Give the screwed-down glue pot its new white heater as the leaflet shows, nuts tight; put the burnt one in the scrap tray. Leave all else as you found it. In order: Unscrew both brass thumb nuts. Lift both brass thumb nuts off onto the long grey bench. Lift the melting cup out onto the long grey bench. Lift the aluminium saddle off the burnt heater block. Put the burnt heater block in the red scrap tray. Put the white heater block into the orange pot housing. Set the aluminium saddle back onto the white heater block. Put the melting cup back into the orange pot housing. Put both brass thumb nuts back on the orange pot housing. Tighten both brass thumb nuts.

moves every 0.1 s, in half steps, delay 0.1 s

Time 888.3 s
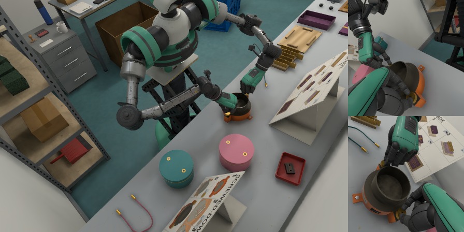C551 R535712424501600500598499478000t514537624i517559626m506544567r491540560l479540554e434680396 L563713453500600499593501536000t515464624i516443625m507457574r490460566l479461560e581679539

R496502501500614502500e579552532 L500504500502614500500t501499500e501476398
R496492501500536502500m500500497r499501498l500500498 L500494500502536500500
R498482502498444502500t501509497i501487495l500501498 L500482500502444500500
R496480503498392502500t500506498i501490496m500501498r500501499 L499482504502392500500i500501500e508500596
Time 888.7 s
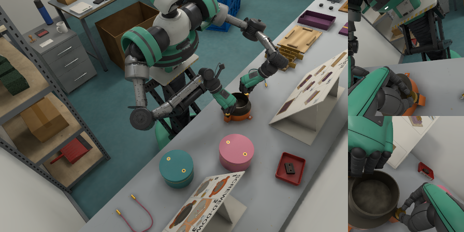C551 R535711424500600500589500454000t516542622i517552624m506544564r490541557l479540552e439683397 L563712452500600500599500511000t516464624i516442626m507457574r490460566l479461560e581677532

R497488505500382500500t499494502i498505501m500500510r500499509l500499508 L497488505500382500500t499500500e504494607
R500494500502384500500m500499511r500499509 L498496502500382500500e497490602
R502498498502386500500 L502500500498384502500
R503498495504386499500i500502501m500500502 L502500498498386502500
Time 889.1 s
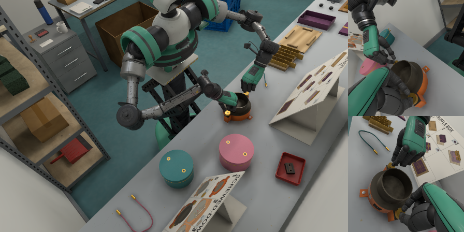C551 R534710424499600498594502535000t515537624i516557625m506543574r490540566l479539560e433675394 L563710453500600501558499582000t515463624i516443626m507457574r490460566l479461560e582675552

R502500500504386499500m500500501 L500500500498388500500e480524545
R502498502502386500500 L500498500500386500500e473548517
R500500502502384500500 L500500500500384500500
R502502502502380500500e602490511 L502502498500380500500
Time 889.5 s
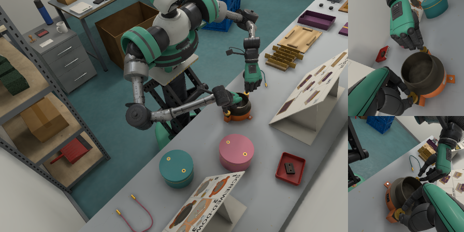C551 R535709424500600499539501592000t515536624i516558626m506543575r490540566l479539560e447675394 L564710453499600501480499598000t515463624i516443626m507457574r490460566l479461560e577681557

R502516502500376502500 L500516500500378500500
R502520500500412502500 L500520500500412498500
R500518500500504502500 L500518498499502496500
R498514500498584500500e426510486 L498516500502582498500i500498500
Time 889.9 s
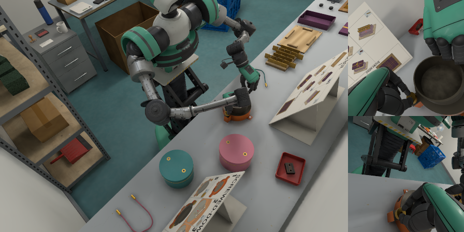C551 R535712424501600500482500598000t515536624i516558626m506543575r490540566l479539560e462674396 L564713453499600499431500572000t515464624i516445625m507457574r490460566l479461560e574689549

R498514498498616500500e395510481 L498518502502616498500
R499512496500620502500t501501500e393504486 L500518500502620500500i500498500
R497512496502618502500i499501500 L500518500502618500500e523454512
R497512496502616500500 L500516500500614500500t500502501i500499501e524462485
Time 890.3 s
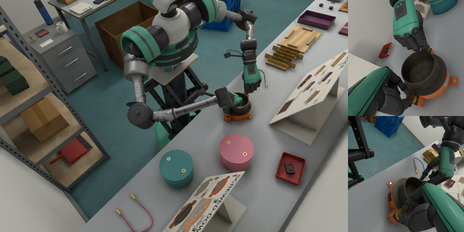C551 R535712424500600499558501581000t514536624i516557626m506543575r490540566l479539560e445675393 L563713453500600500503500600000t515463624i516443625m507457574r490460566l479461560e578680558

R497512496500612500500t502501500 L500516500500612502500e517486460
R498512498500610500500 L500516500500610502500
R498514498500610500500 L500518500500612500500t500502501
R498514498500612500500i500498500 L500518500500614500500t500503500
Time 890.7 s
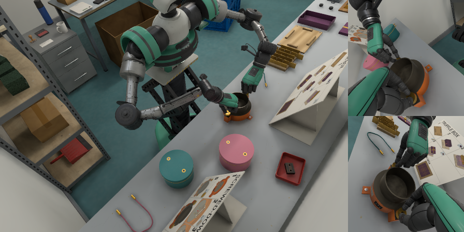C551 R535712424501600499599500515000t516537624i516559626m506543575r490540566l479539560e432674393 L563713453500600499573500568000t515463624i516443625m507457574r490460566l479461560e582675551

R498510498502616502500 L500516498502618500500
R500506498502622502500 L500510498502622500500
R500496500i500496499 L502500498502572500500
R498486500498478502500t499499500 L502490500502478500500t498502501i499497501e505494517
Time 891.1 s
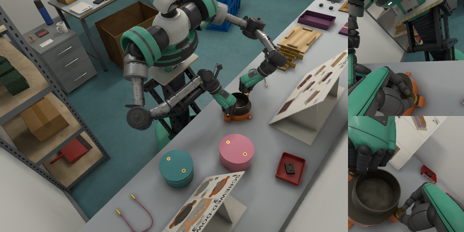C551 R535712424501600500579500439000t516537624i515560626m506543575r490540566l479539560e440682397 L563713453500600499600500494000t516464624i516444625m507457574r490460566l479461560e582676531

R498480500498406502500i500496499 L500484500502408500500t498500501e509496582
R496484503500384500500i500499500 L499486504500384502500t500499500
R498492502502384498500i500501500e459446479 L498494502500382502500t500498499i500501499
R502498500502386498500e485440476 L500498500500386500500
